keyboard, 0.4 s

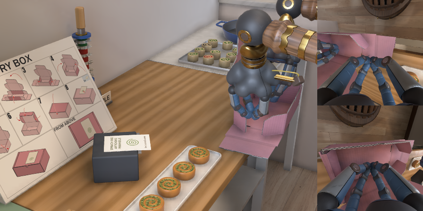R 350 589 1288, -19 91 -36, -92 -29 -25, 4, tips 0 -11 181, 11 1 181, 0 13 181, -11 0 181. L 251 544 1091, 14 92 36, 34 30 -89, 4, tips 0 12 180, 12 0 180, 0 -12 180, -13 0 180. Base. Camera 647, 0 43 90, 100 1 0

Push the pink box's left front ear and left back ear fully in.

R> a6 f31 s10 x4 thumb 0 3 -2 index -4 1 -1 middle 0 -4 -2 ring 5 0 -1 L> a1 x4
